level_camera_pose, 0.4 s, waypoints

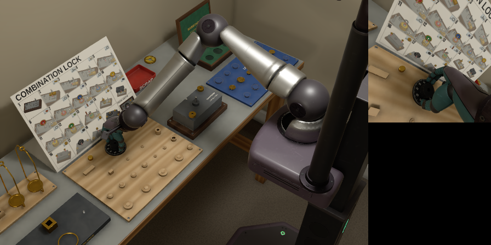R -236 1247 1122, 0 100 0, -69 0 72, 49, tips 15 15 125, 24 78 125, 6 79 125, -10 40 66, -21 39 60. Base. Camera 1272, 0 71 70, 100 0 0
R441812530500600500431500572049t500500500i500500500m500500500r500500500l500500500 B500500500

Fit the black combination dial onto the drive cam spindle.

R441812530500600500431500573033t500508500i500491500m500491500 B500500499
